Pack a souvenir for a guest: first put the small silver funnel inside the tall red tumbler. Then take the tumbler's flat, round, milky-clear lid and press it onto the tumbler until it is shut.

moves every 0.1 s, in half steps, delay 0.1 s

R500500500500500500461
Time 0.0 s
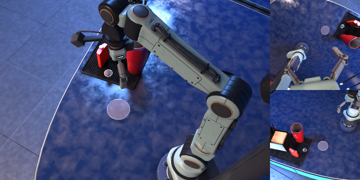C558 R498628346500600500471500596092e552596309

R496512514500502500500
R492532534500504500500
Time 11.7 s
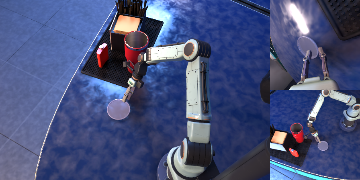C558 R503732386466587463559550564022e555639373

R494518494
R493522492
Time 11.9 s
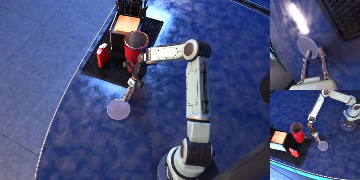C558 R503734386466587464559550564022e555640374

R493518492
R493512492
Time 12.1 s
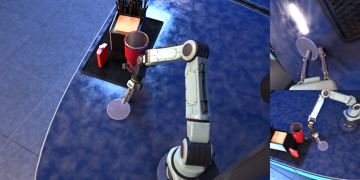C558 R502735385466587463558550564022e554641374

R492506493
R493502492
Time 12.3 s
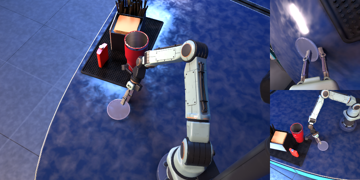C558 R501736384466587464559550564022e554641374

R493502492
R494502494
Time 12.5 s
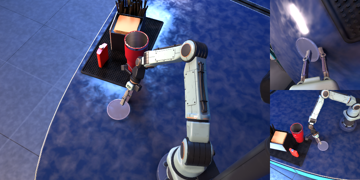C558 R501736384466587464559550564022e554641374

hold
hold
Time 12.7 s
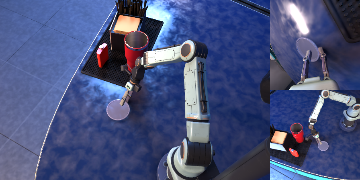C558 R501736384466587464559550564022e553641374

R499502498500500500478
hold
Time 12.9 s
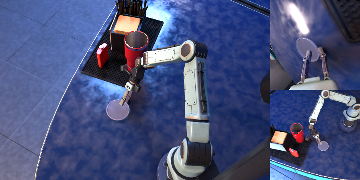C558 R501736384466587464559550564022e553641374

hold
hold
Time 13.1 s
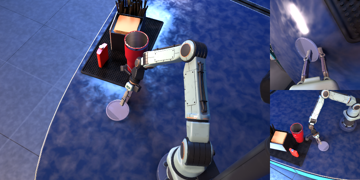C558 R501736383466587464559550564014e553641374

hold
hold
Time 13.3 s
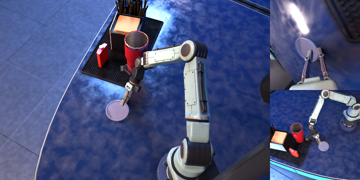C558 R501736383466587463558550564013e553641374

hold
hold
R499490498498500501500
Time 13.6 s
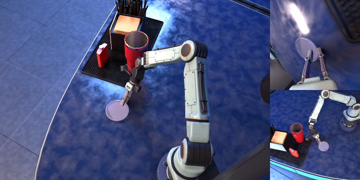C558 R501736383466586463558550564013e554642374

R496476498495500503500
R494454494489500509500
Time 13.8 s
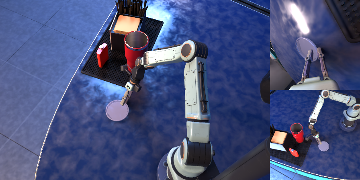C558 R500733383464585461557553563010e554641374

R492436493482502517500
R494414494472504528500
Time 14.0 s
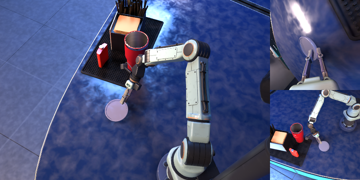C558 R500727382459580456555560559009e557640374

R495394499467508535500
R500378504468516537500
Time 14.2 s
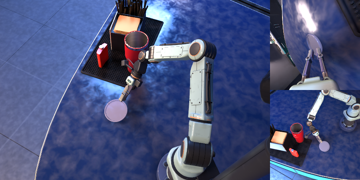C558 R499720382452573451550568553009e563640373

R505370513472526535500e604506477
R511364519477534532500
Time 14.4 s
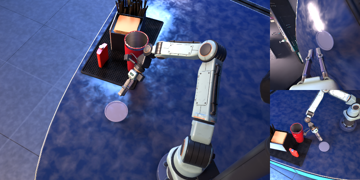C558 R499706383439560449545580540000e571640371

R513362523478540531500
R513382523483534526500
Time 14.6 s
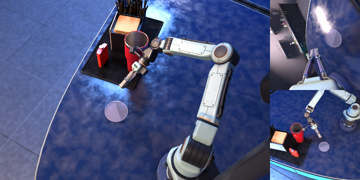C558 R500697385430554453543584532000e581640368

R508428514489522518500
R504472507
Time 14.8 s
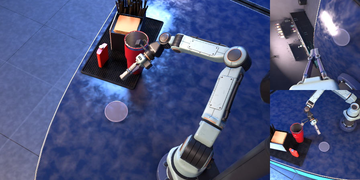C558 R501688387423547457540588525000e586640365

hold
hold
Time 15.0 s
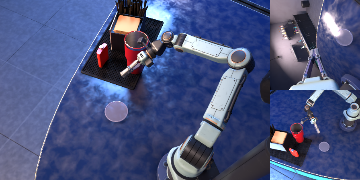C558 R501688387422546458539589525000e587640365

R507524496507498484522
R515552494518498467500
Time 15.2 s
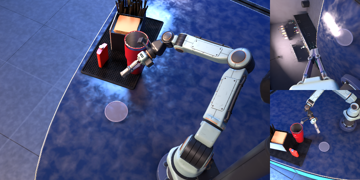C558 R502689387423548458541588525000e586639365

R524584489527496447500
R530604488534496439500
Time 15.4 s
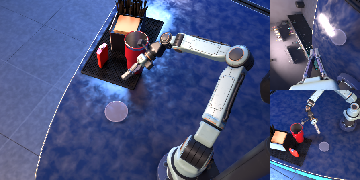C558 R504698385435566463556575534019e582633364

R524618486532494440500
R514624485528496452500
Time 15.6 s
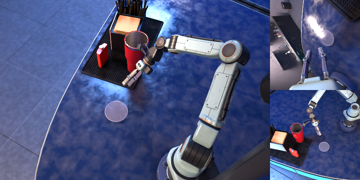C558 R506706384446578468566563541022e574627363

R498620485517498469500e445526534
R487612485
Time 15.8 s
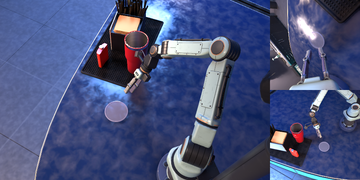C558 R506717383455585473572552545022e568628366

R482594485501500495500
R483574487
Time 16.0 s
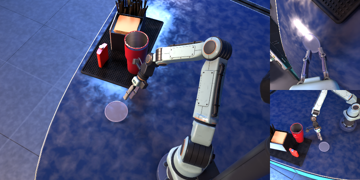C558 R505726382457586473573551546022e566634370

R489544493
hold
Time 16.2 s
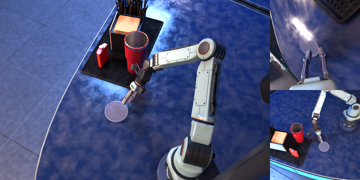C558 R503732381458586473573550546022e564637372

hold
hold
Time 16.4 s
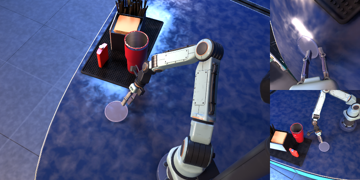C558 R503732381458586473573550546022e564638372

R499510498
R496522498
R494526494
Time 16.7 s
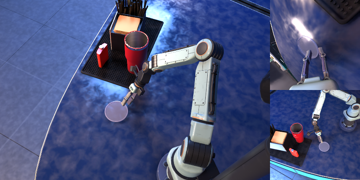C558 R503733381458586473573550546022e563639373

R493520495
R492512493
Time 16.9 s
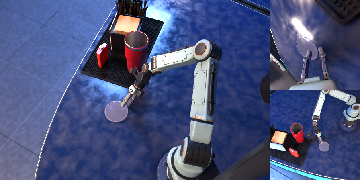C558 R503735380457586473573550546022e563640373

R490508494
R487506494
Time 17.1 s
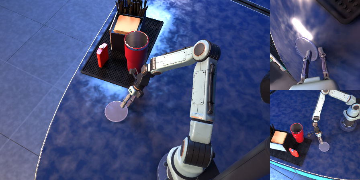C558 R502736380458587473574550546022e562640373

R486508492
hold
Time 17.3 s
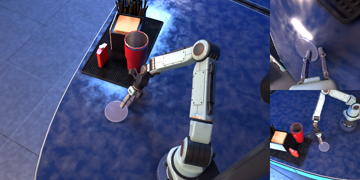C558 R502736380458587474574549546022e562640373

hold
hold
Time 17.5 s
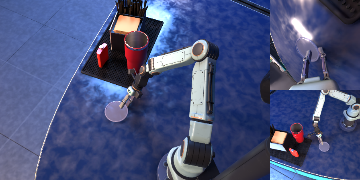C558 R501736379458587474574549546022e561640373

R494506494499498503478
hold
hold
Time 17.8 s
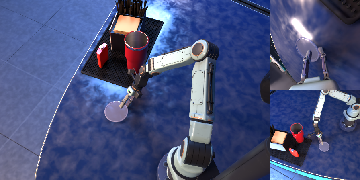C558 R501736379458587474574549547022e561640373

R495506496498500501500
hold
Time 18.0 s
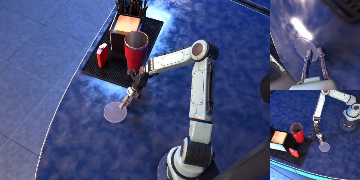C558 R500736379457586473573550547014e561641374

hold
hold
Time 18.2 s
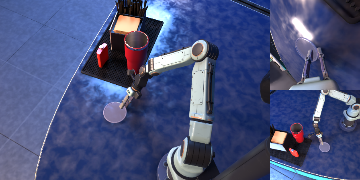C558 R500736379457586473573551546013e561641374

hold
R498492497498500501500
R497478495498500504500
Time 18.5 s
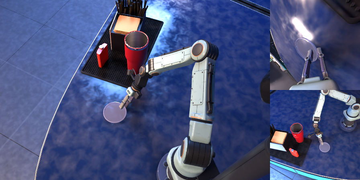C558 R500735379457586472572552546012e562641374

R494454494492500514500
R493432495486500524500e545488486
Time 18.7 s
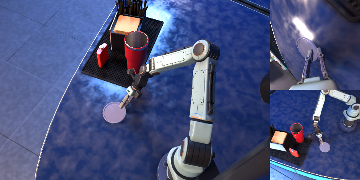C558 R500731378453583470570556544009e563639373

R491408496479502535500e568494482
R494388501476506542500e582498478
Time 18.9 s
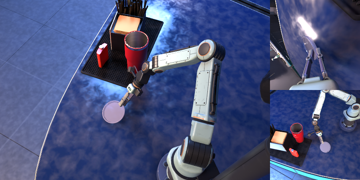C558 R499725378446577466565563541005e569639372

R499372510477512543500
R505362518482520540500
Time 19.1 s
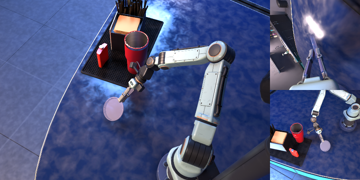C558 R498715378435567463557575534004e576638369

R511356524484524537500
R515354526485528534500
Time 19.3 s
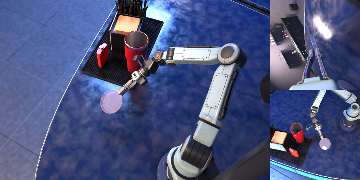C558 R499702380426557465551582526004e583636365

R519356533485528534500e575496450
R525364543487528533500e569508456
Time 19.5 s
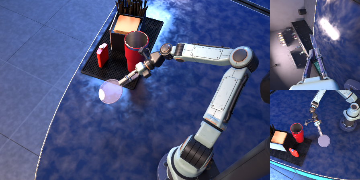C558 R501689383417548470544588518004e590635361

R537390569489528529500
R551420593492528523500
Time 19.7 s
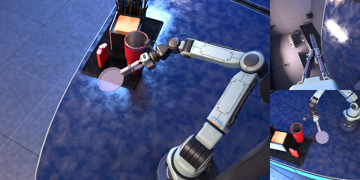C558 R504677390410537477536593510004e595637357

R564458615496528516500
R569484624498526513500
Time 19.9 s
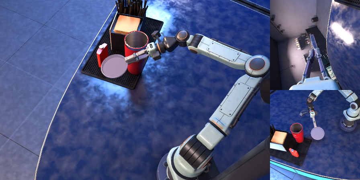C558 R509673398407533483533594506004e598640357

R568502627499522510500
R567506625500520507500
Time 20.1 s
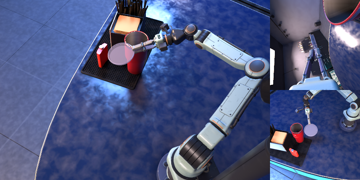C558 R515673409405530489530595504004e598645359

R562512612500516504500
R554516598
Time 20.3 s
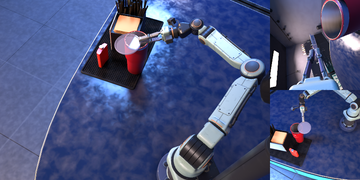C558 R521674420404528494528596502004e597650362

R540518574501506502500
R529516555
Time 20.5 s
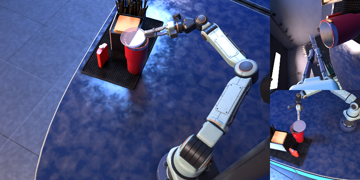C558 R525676428404528496528596502004e594654366

R517510529500502500500
hold
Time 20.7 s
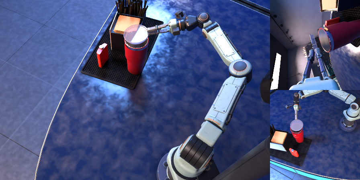C558 R527677431404527497527596501004e592657368

hold
hold
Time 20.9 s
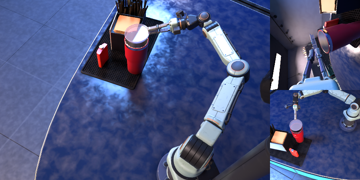C558 R527677431404528497528596501004e592657368

R496510505500500496500
R494520506499500491500
R494526506
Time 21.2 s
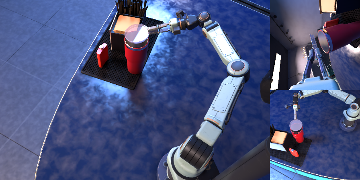C558 R527678432404529497529596501004e591657369

R497524502500500493500
R498518501501500497500
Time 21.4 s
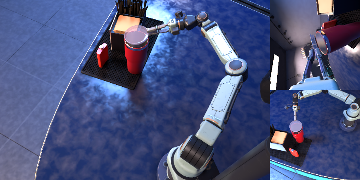C558 R526680432405532496531595501004e590657369

R500512500499500498514
R500506500500500500512
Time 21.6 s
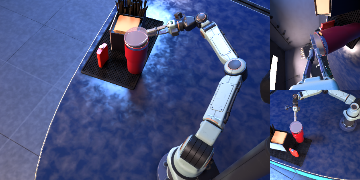C558 R526682432406533497533595501004e590657369

hold
hold
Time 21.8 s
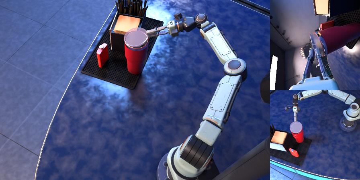C558 R526682432406533496533595501013e590657369

hold
R498498501500500488500
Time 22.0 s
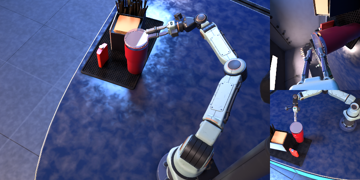C558 R526682432406533497533594501018e590657369

R496498500500500477500
R493500500502500467500
